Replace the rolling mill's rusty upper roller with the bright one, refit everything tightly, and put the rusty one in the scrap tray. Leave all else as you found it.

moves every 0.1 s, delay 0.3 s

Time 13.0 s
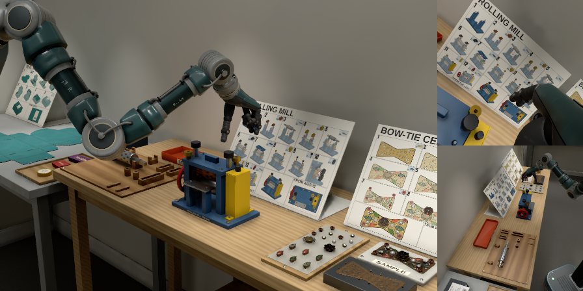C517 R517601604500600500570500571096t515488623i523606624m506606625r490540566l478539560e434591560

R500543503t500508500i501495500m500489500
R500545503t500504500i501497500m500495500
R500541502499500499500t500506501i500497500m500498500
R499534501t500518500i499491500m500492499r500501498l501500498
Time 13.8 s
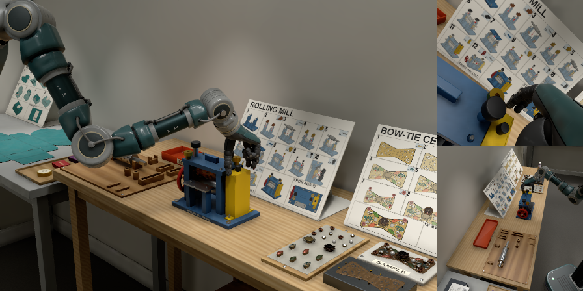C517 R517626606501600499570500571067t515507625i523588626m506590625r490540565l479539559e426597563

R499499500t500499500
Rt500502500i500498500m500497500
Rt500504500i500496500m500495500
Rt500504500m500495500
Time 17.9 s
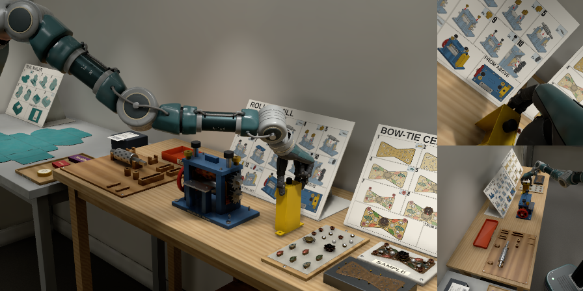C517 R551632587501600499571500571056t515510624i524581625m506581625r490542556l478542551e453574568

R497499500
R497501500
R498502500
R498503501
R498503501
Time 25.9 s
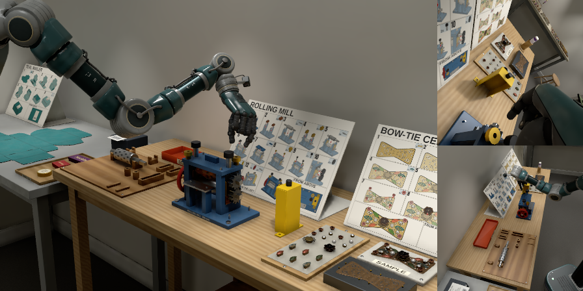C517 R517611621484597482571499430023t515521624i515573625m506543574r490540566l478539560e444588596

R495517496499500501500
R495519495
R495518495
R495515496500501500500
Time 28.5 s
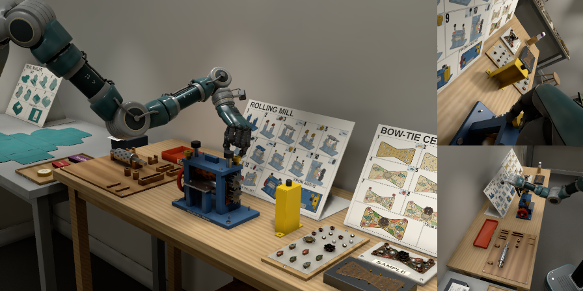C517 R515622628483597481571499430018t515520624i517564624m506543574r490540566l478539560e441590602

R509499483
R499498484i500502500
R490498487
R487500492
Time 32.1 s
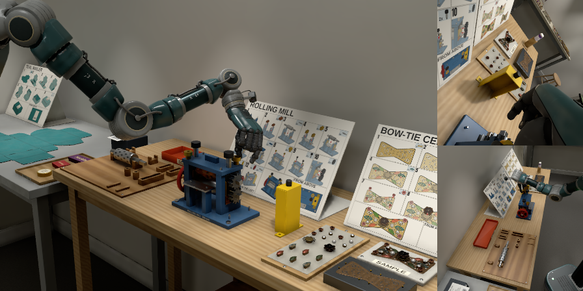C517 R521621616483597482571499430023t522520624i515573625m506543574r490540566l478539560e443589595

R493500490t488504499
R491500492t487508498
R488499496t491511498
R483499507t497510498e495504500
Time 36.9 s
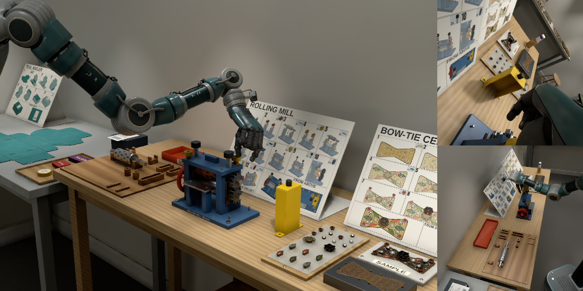C517 R523621620482597481571499430023t515520624i515572625m506543574r490540566l478539560e444587599

R489500495t495501500
R490500496t492500501
R490500494t490500501
R491500492t489500500
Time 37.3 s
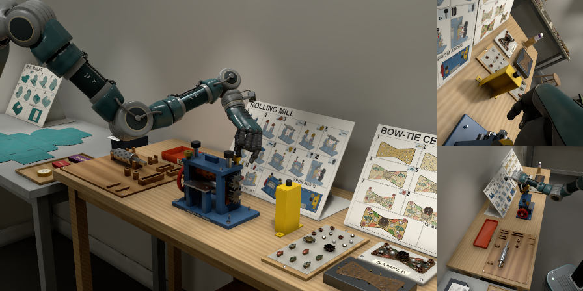C517 R521621616483597482571499430023t523520624i515573625m506543574r490540566l478539560e443589594

R493500490t488504499
R492500491t487508499
R488500496t491511498
R483500508t496510499
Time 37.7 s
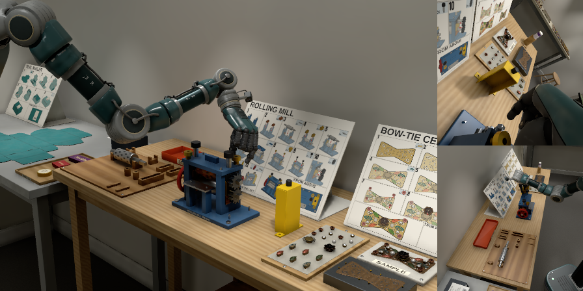C517 R518621615483597482571499430030t519513625i515573625m506543574r490540566l478539560e442590593

R479499518t498506499
R484498519t503502500
R493499515t506497501
R502500509
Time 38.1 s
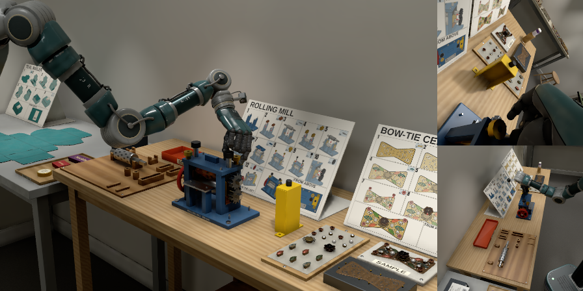C517 R513621615483597481571499429020t508523624i515573625m506543574r490540566l478539560e439593591

R505499506t503497500
R505499507i502492499
R503500509t501499500i503491499
R499499510i503488499
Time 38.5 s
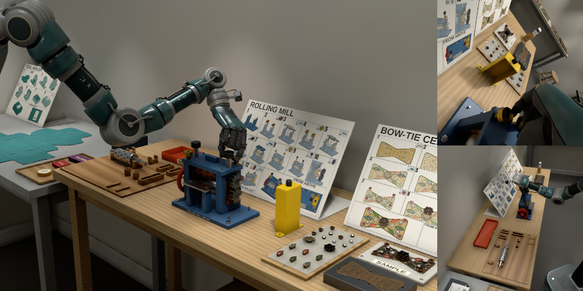C517 R511621620483597481570499429025t514521625i513579626m506543574r490540566l478539560e438593595

R497499511i503485499
R499500513i502482498
R504500514i502479498
R510500504i501478497
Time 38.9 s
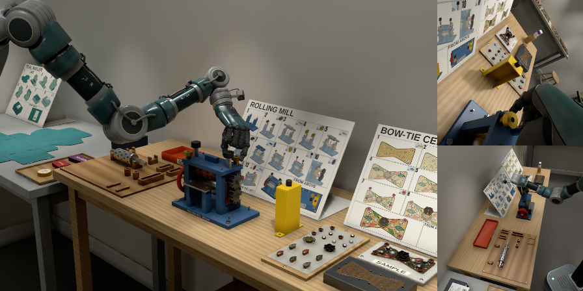C517 R513621623483597481571498429029t515520624i515584626m506543574r490540566l478539560e439592597

R516499491i500489498
R518499483i499505501
R515499483i498510502
R512500483i499509502
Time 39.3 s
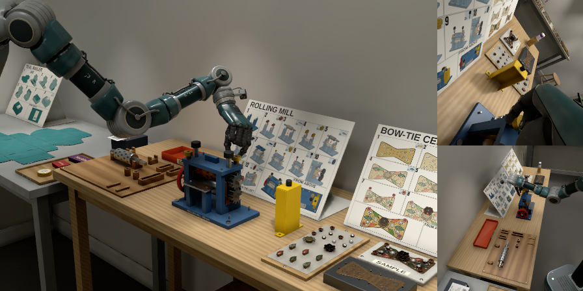C517 R516621627483597481571499430018t515520624i517563623m506543574r490540566l478539560e441590601

R509499484
R499499484
R490499486
R488499491
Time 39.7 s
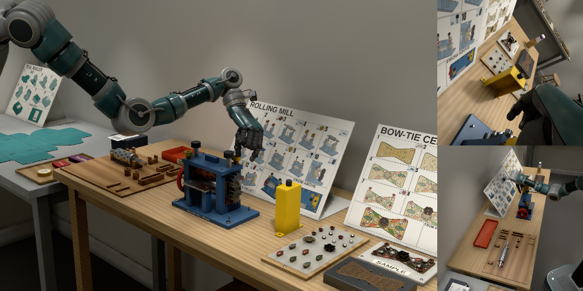C517 R523621620482597481571499430022t515520625i515572625m506543574r490540566l478539560e444587599

R489500495t494500500
R490500496
R490500494t490499500
R491501491t489499500
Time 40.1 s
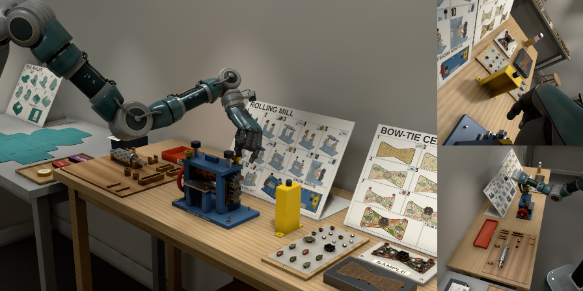C517 R521621616483597482571499430022t523521624i515573626m506543574r490540566l478539560e443589595

R492501490t488503499
R491500492t487508499e499501492
R489499497t491511498
R483499508t496509499
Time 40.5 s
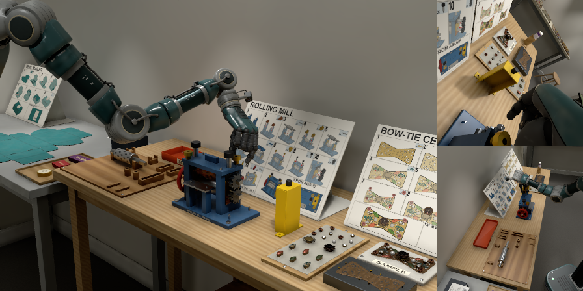C517 R518621615483597482571499430031t519512625i515573626m506543574r490540566l478539560e441591593

R479499518t499505499
R484498519t503501500
R494499514t506498501
R502500508t505497501
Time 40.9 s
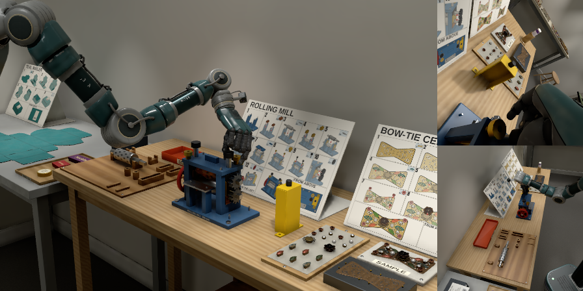C517 R513621615483597481571499429020t509523624i515573626m506543574r490540566l478539560e439592591

R505500506
R505499507i501493499
R503499509i502491499
R499499510i502489499
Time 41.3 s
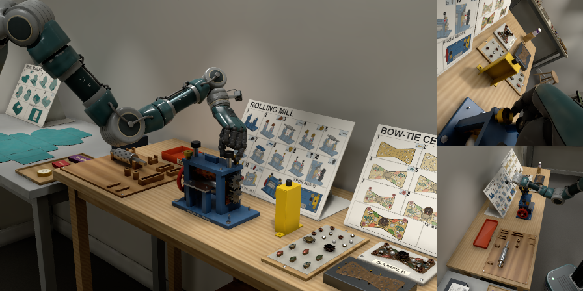C517 R511621620483597481571499429025t514521624i514579626m506543574r490540566l478539560e438593594

R497499511i502486498
R499499514i502482498
R504499515i503478498
R510499505i502477497
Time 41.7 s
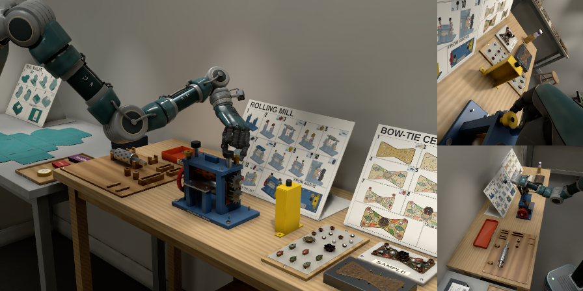C517 R512621623483597481571499429028t515521624i514584626m506543574r490540566l478539560e440592597

R514500491i501485497
R511500481i499504501
R502500479i498510502
R493499483i499510502
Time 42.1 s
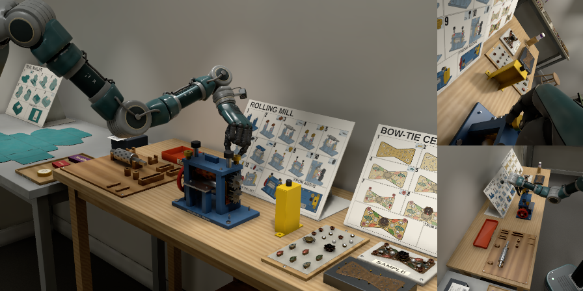C517 R516621627483597481571499430018t515521624i516564623m506543574r490540566l478539560e441589601

R489499488
R491499493
hold
hold
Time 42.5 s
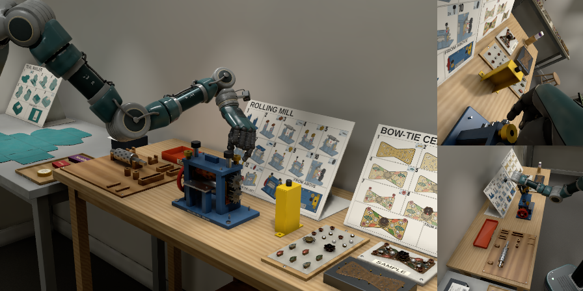C517 R516621619483597481571499430022t515521624i515572625m506543574r490540566l478539560e441590596

hold
hold
hold
R489499499
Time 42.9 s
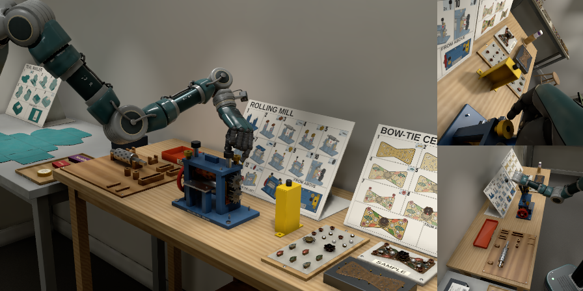C517 R515621618483597481571499430022t515521624i515573625m506543574r490540566l478539560e440591594

R481499500
R485499504
R494498509
R501499509
R505499507i501494500
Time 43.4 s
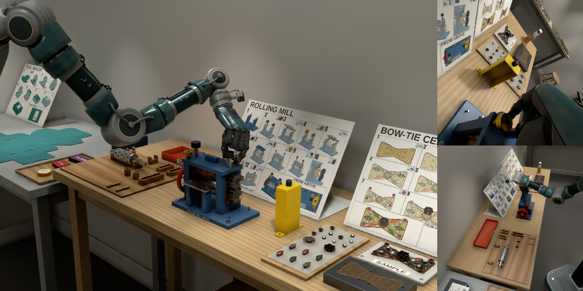C517 R511621618483597481571499430023t515521624i515574625m506543574r490540566l478539560e438593593

R506499508i502492500
R504499509i502490499
R499499510i502488499
R496499511i502485499
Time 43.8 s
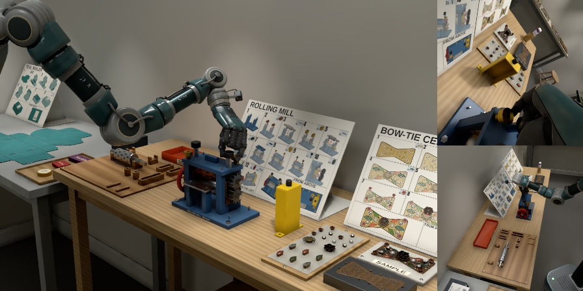C517 R511621620482597481570499429026t515521624i513580626m506543574r490540566l478539560e438593595

R499500514i502482498
R504500515i502479498
R510500505i502477497
R515499491i501486497
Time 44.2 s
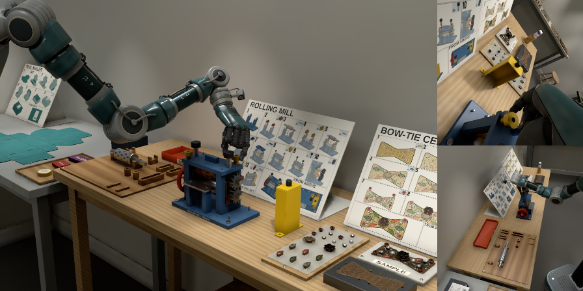C517 R513621623483597481571498429028t515521624i514585626m506543574r490540566l478539560e439592598

R518499483i499504501
R516499482i499510502
R512499483i499510502
R509499484
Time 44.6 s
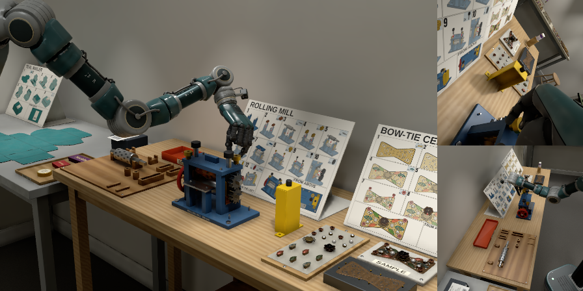C517 R517621626483597481571499430017t515521624i516562623m506543574r490540566l478539560e442589601

R499499485e502500487
R490499487
R488499491
R489500495
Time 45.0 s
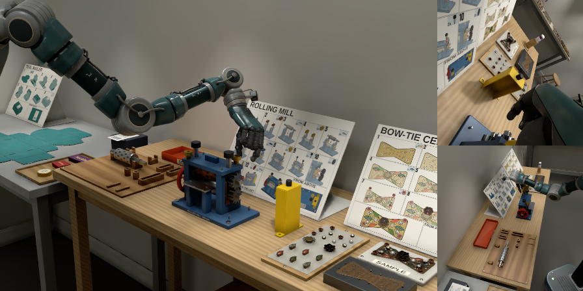C517 R523621619482597481571499430022t515521624i515573625m506543574r490540566l478539560e445587598

R490500496t491499500
R490500494t490498500
R491500491t489498500
R491501490t488501500
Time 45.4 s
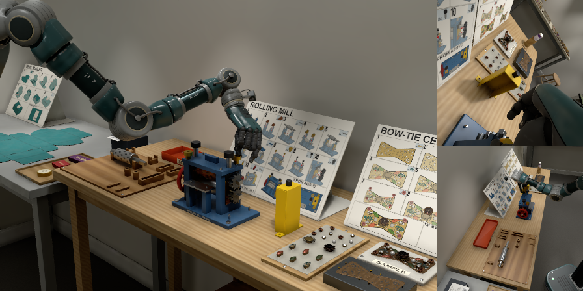C517 R521620616483597482571499430022t523522624i515573626m506543574r490540566l478539560e443589594

R490501491t487506499
R488500496t489510498
R483499508t494509498
R479499518t498505499
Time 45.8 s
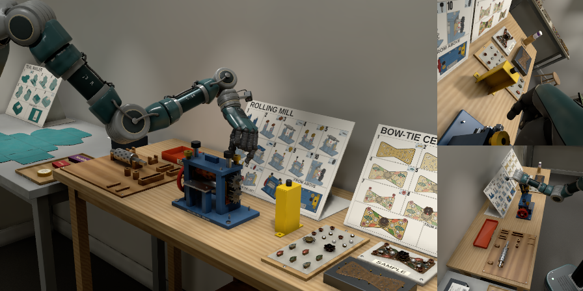C517 R518621615483597482571499429031t518512625i515573626m506543574r490540566l478539560e441591592

R485498520t502502500
R494499515t506499501
R501500508t505498501
R505500506t504498501
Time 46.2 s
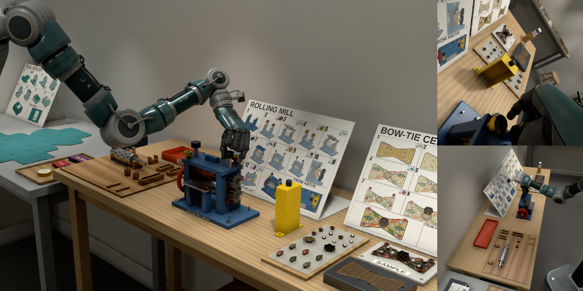C517 R511621616483597481571499430021t508522623i515573626m506543574r490540566l478539560e438593592

R505499507i502492499
R503499509i502491499
R499499510i502488499
R497499511i503485499
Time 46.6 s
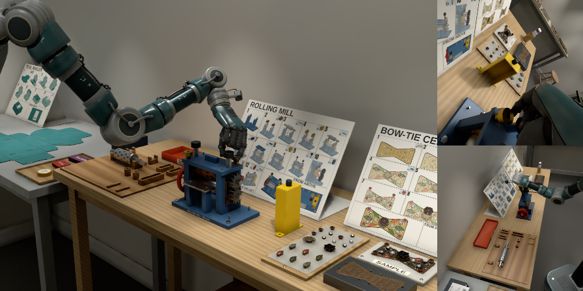C517 R511621620482597481570499429026t514521624i514579626m506543574r490540566l478539560e439592595

R500499514i503482498
R505499515i503478498
R511500505i502477497
R516500491i500488498
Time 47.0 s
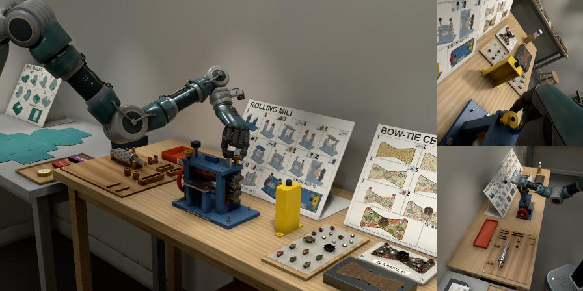C517 R512621623483597481571498429029t515520625i514585626m506543574r490540566l478539560e439592598

R517499483i499505501
R515499482i498510502
R512499483
R509499484i499504501
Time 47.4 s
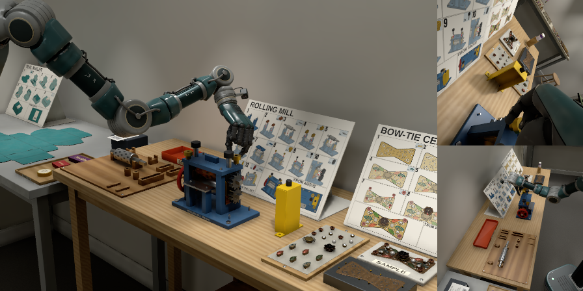C517 R517621626483597481571499430018t515520625i517563623m506543574r490540566l478539560e442588601

R499499485
R490499487i500501500
R488499492
R489500495t494500500
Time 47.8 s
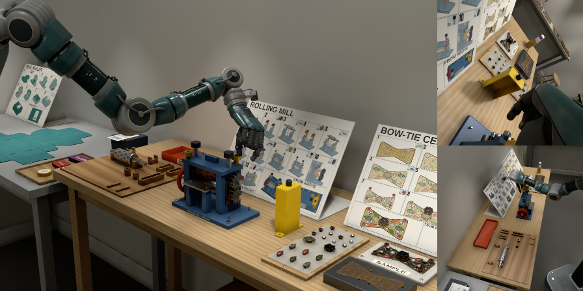C517 R523621619483597481571499430023t515520625i515572625m506543574r490540566l478539560e445587598

R490500496
R490500494t490499500
R492500491t489499499
R493500489t488503499
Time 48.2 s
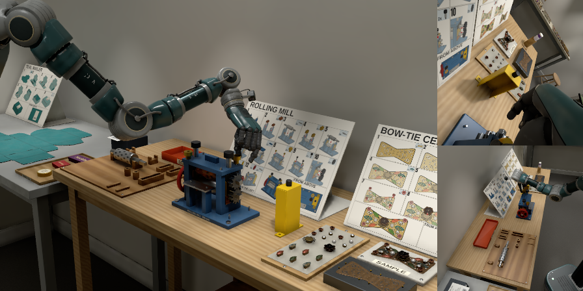C517 R521620616483597482571499430022t523521625i515573626m506543574r490540566l478539560e443589595

R492500491t487507498
R490500497t491511498
R492499509t497509499e501499503
R495499517t498507499
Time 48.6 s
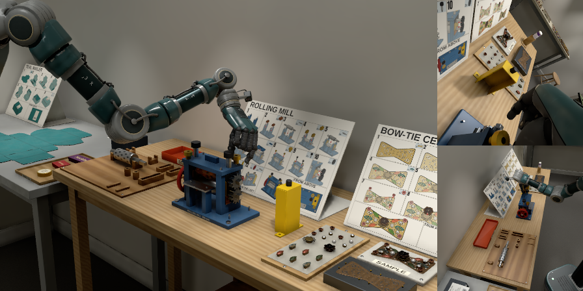C517 R517620614483597482571499430031t516512625i515573625m506543574r490540566l478539560e441591592

R498498513t502502500
Rt506498501
Rt506497501
hold
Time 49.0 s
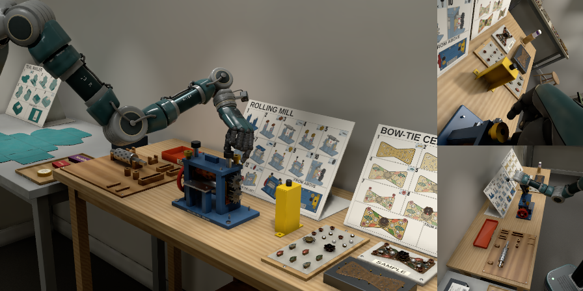C517 R515620616483597481571499429020t509523623i515573625m506543574r490540566l478539560e440591593

hold
Rt500499500
hold
hold
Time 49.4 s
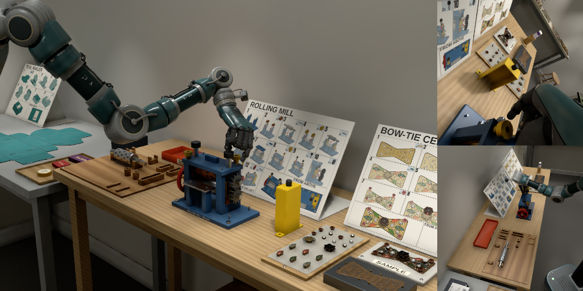C517 R515620618483597481571499430022t515521624i515573625m506543574r490540566l478539560e441591594

R490499498
R482499498
R486499502
R496499507
R502500507
